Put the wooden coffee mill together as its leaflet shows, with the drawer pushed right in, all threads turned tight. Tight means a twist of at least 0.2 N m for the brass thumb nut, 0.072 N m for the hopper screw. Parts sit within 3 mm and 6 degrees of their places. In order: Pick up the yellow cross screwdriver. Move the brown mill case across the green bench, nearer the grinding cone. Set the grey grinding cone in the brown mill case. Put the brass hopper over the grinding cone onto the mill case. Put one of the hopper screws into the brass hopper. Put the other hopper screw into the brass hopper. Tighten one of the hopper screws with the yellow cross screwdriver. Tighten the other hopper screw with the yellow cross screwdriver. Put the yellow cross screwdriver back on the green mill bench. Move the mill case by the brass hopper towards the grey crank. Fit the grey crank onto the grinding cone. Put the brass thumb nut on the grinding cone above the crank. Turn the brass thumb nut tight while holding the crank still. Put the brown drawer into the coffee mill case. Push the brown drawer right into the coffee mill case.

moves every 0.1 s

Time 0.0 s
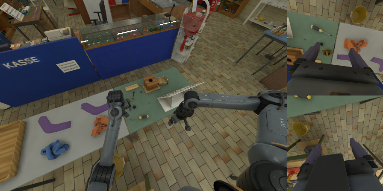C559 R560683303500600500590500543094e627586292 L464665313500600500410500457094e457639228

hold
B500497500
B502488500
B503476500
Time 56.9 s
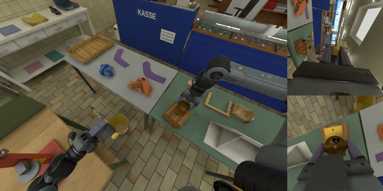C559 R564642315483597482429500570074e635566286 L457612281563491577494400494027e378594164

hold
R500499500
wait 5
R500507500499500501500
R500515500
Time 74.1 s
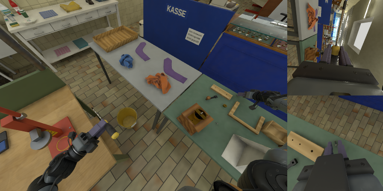C559 R702672359512578561598500481020e644578271 L457612281563491577494400493027e378593164

R502512505501501499500
R501511504
R500509503500500500500
R500508502
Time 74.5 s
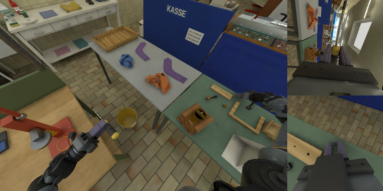C559 R703677361512578562598500480020e641585275 L457612281563491577494400494027e378593164

hold
hold
hold
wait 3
R499502501
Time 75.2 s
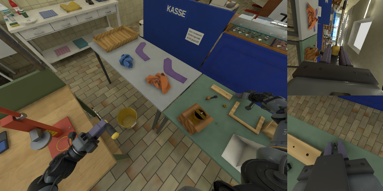C559 R703677361512578562598500480020e640587276 L457612281563491577494400494027e378594164

R499502502499501500500
hold
R499502503
hold
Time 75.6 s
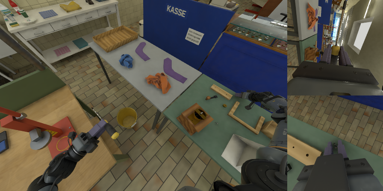C559 R703677361513578561598500480020e640587276 L457612280563491577494400494027e378593164

hold
hold
R498501502
R498499502
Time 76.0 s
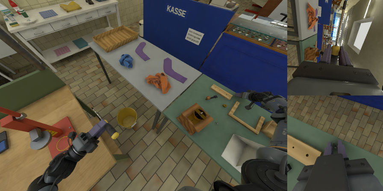C559 R703677361513578561598500480020e640587276 L457612280563491577494400494027e378593164

hold
hold
hold
hold
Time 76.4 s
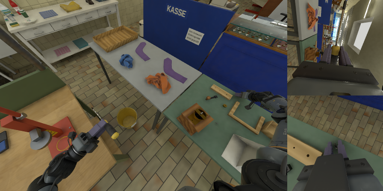C559 R703677362513578561598500480020e640587276 L457612281563491577494400494027e378593164

hold
R501500500
hold
hold
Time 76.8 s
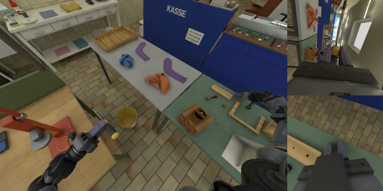C559 R703677362513578561598500480020e640587276 L457612281563491577494400494027e378593164

hold
R500500500500500500497
R501500500500500500496
hold
hold
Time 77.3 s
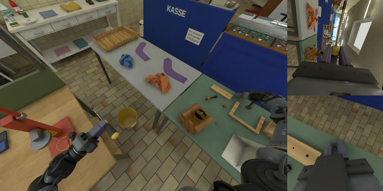C559 R703677362513578561598500480018e640588276 L457612281563491577494400494027e378593164

hold
R499500500500500500497
hold
R500500500500500500497
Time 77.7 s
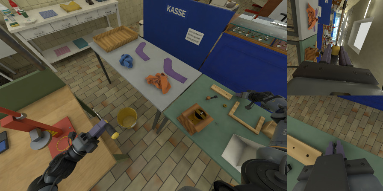C559 R703677362513578561598500480010e640587276 L457612281563491577494400494027e378593164

hold
R500500500500500500497
hold
hold
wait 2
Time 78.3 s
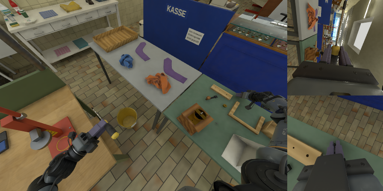C559 R703677362513578561598500480008e640587276 L457612281563491577494400494027e378593164

R499491499
R497483499
R492482500499499500500
R482486504497497499500
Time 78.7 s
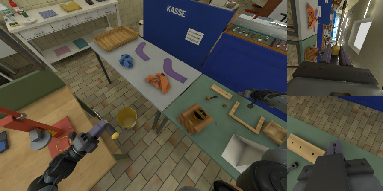C559 R701670362513578561598499480008e644578272 L457612281563491577494400493027e378593164

R466490511494496499500
R452492516492496499500
R444493517491500499500
R441496513491506500500
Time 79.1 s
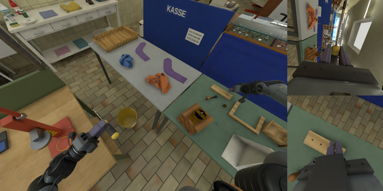C559 R679667368513585552598496482008e646574268 L457612281563491577494400493027e378593164

R439499508493514502500
R439502504496521502500
R440506500499524501500
R440509497503525501500
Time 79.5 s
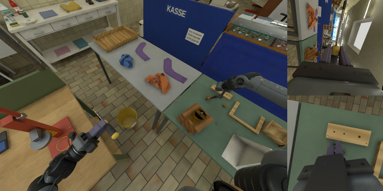C559 R652668368526587542588497453008e644574272 L457612281563491577494400493027e378594164

R442510496506522499500
R446510497507516497500
R452508500508507496500
R461507503507501496500e490510512
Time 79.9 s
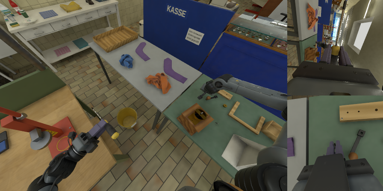C559 R629672367538580546578500437008e639576280 L457612281563491577494400493027e378594164

R476510501504500497500
R489513500502499498500
R496510502
R500508500
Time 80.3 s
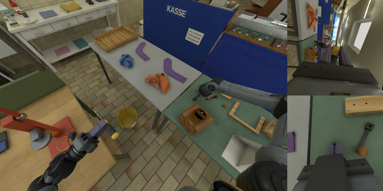C559 R624676368539578549578500438008e636580283 L457612281563491577494400494027e378594164

R500504500
hold
hold
R500500500
R500500500500500500512
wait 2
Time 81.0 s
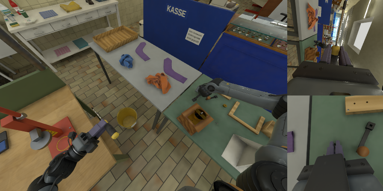C559 R624677368539578549578500438008e636580283 L457612281563491577494400494027e378593164

hold
hold
hold
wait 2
R499494498
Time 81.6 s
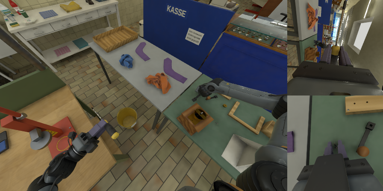C559 R624677368539578549578500438020e636580283 L457612281563491577494400494027e378593164

R497488497
R498487497499500501500
R499488498495498503500
R499490500489495507500
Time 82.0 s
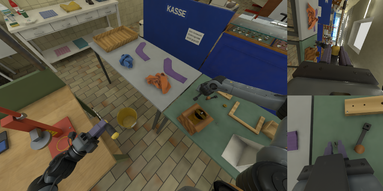C559 R623672366537580547579499439020e638578281 L457612280563491577494400494027e378593164

R500490502484493511500
R500490501481492513500
R500490501480492513500
R500491500482493511500
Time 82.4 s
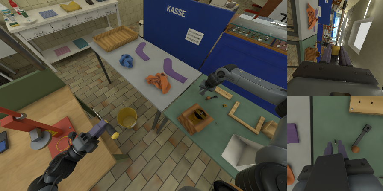C559 R623668367519594529585499447020e636577284 L457612281563491577494400493027e378593164

R499492500486494509500
R499494500490496507500
R500497499494498504500
R500498500
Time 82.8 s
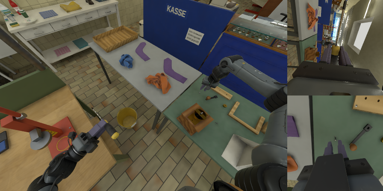C559 R623665367505599511589500455020e631577290 L457612281563491577494400493027e378594164

R501499500499500500500
hold
hold
hold
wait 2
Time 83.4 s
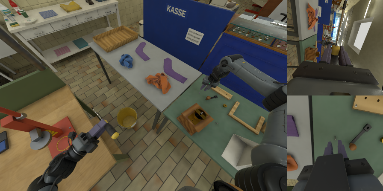C559 R623664367505599510589500455020e630577290 L457612281563491577494400494027e378594164

R497510496500502500500
R495520492500504500500
R495522492500504500500
R496519494500503500500
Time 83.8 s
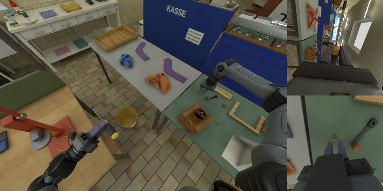C559 R622671364505599509587500451020e631579290 L457612280563491577494400494027e378593164

R497516497
R499514499
R500512500500501500500
R500509500
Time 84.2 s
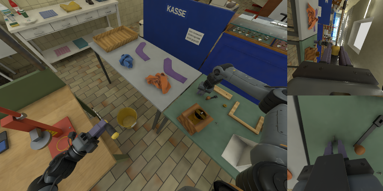C559 R621678363505599509586500449020e630581290 L457612281563491577494400494027e378593164

R500505500
hold
hold
R500500500500500500480
R500500500
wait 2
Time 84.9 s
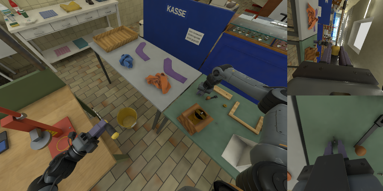C559 R621679363505599509586500449020e629582290 L457612281563491577494400494027e378594164

hold
hold
hold
hold
R500488500
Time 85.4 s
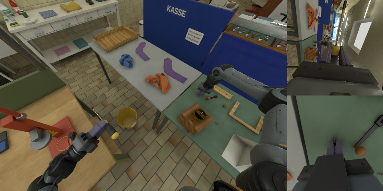C559 R621679363505599509586500449008e629582290 L457612281563491577494400494027e378594164

R500476500
R501472500
R501473500
R500479500
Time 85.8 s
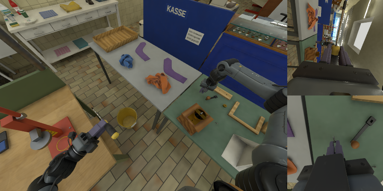C559 R621668363505599509586500449008e632578288 L457612281563491577494400493027e378593164

R499487500
R499494500
R500498500
hold
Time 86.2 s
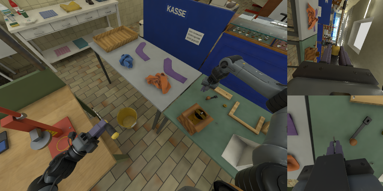C559 R621664363505599509586500449008e632577288 L457612281563491577494400494027e378593164

hold
R500499500e500495501 L500498500
R500494500e500491500 L500494500e500494500
R500488501e500487500 L500488500e500488500
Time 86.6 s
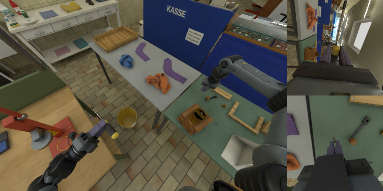C559 R621664363505599509586500449008e632576288 L457612280563491577494400494027e378593164

R500483500e500482500 L500483500e500483500
R499478500e501480499 L500478500e500480500
R500475500e501480499 L500475501e500479499
R500476500e501479499 L500476500e500478500
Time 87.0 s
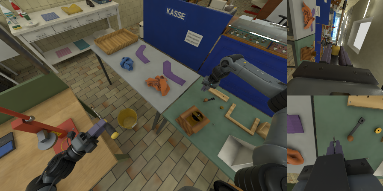C559 R621662363505599509586500449008e632576288 L457611281563492577494400494027e378593163

R500479500e500479500 L500478500e500479500
R500481500e500480500 L500480500e500480500
R500480500e500480500 L500480500e500480500
R500481500e500480500 L500481500e500481500
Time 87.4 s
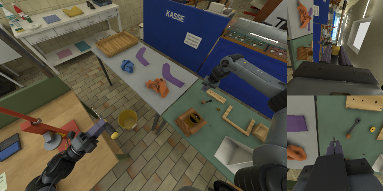C559 R621662363505599509586500449008e632577288 L457610281563491577494400493027e378594163

R500481500e500481499 L500481500e500481500
R500481500e500481499 L500480500e500481500
R500482500e500481500 L500482500e500481500
R500481500e500481500 L500481500e500481500
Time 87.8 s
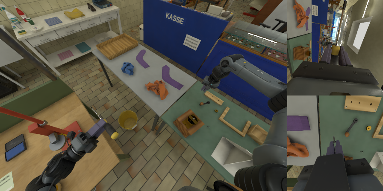C559 R621662363505599509586500449008e632577288 L457611281563491577494400494027e378594163

R500480500e500481500 L500480500e500481500
R500481500e500481500 L500481500e500481500
R500482500e500481500 L500481500e500481500
R500483500e500481500 L500482500e500482501
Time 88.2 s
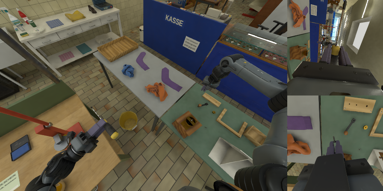C559 R621662363505599509586500449008e632576288 L457610281563491577494400494027e378593163

R500486500e500483500 L500486500e500484501
R500491500e500487500 L500491500e501488501
hold
hold
